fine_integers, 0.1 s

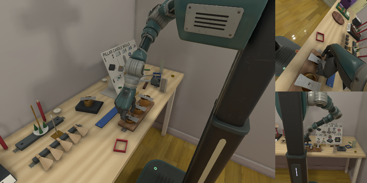R 267 16 45, -4 -17 -98, 1 99 -17, 14, tips 17 26 106, 17 67 108, 7 43 74, -10 41 66, -22 40 59. Base. Camera 0 478 530, 38 -75 -55, -87 -48 5
26731,1613,4490,-228,-30921,2660,1412,1723,2624,10645,1740,6734,10802,657,4338,7429,-961,4060,6566,-2161,3977,5880,0,0,0

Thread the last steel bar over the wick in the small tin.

26847,1629,8071,-232,-30916,2653,1469,1735,2630,10644,1737,6739,10797,659,4345,7361,-961,3980,6578,-2070,3877,5976,2,2,0
